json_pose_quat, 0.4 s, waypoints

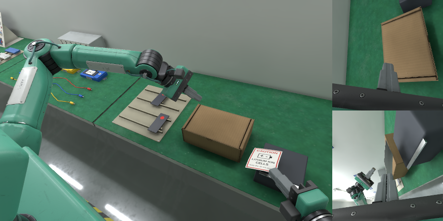R 482 -245 935, 61 76 -22, -15 -16 -98, 0. L 609 60 973, 39 -55 -74, -83 14 -54, 0. Base. Camera 159 -241 1449, 50 52 -69, 60 -78 -16
{"right": {"position": [0.482, -0.245, 0.935], "rotation": [0.592, -0.734, 0.265, -0.202], "gripper": 0.000}, "left": {"position": [0.609, 0.060, 0.973], "rotation": [0.004, 0.549, -0.754, 0.360], "gripper": 0.000}, "base": [0.000, 0.000, 0.000]}

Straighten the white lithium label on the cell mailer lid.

{"right": {"position": [0.492, -0.225, 0.935], "rotation": [0.589, -0.734, 0.265, -0.210]}, "left": {"position": [0.612, 0.052, 0.973], "rotation": [0.028, 0.575, -0.742, 0.343]}}
